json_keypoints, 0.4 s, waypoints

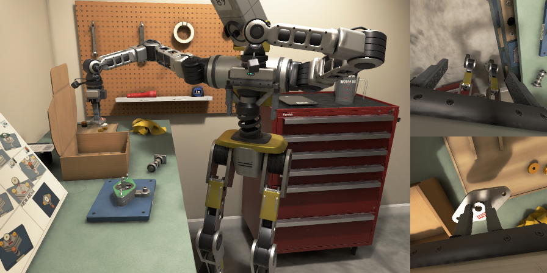R 173 -616 126, 0 0 -100, -88 -47 1, 23. L 401 103 267, 0 0 -100, 0 -100 0, 110. Base. Camera 1230 305 472, -88 -36 -31, -38 93 1
{"right": {"points": [173.7, -616.0, 245.7, 192.3, -606.4, 125.6, 154.2, -626.5, 125.8]}, "left": {"points": [401.4, 102.6, 386.9, 401.6, 37.8, 266.9, 401.4, 167.8, 267.0]}, "base": [0.0, 0.0, 0.000]}

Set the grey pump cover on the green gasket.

{"right": {"points": [261.3, -531.3, 280.7, 276.5, -525.0, 160.7, 245.9, -538.0, 160.7]}, "left": {"points": [401.5, 102.7, 386.9, 401.7, 37.8, 266.9, 401.5, 167.8, 267.0]}}
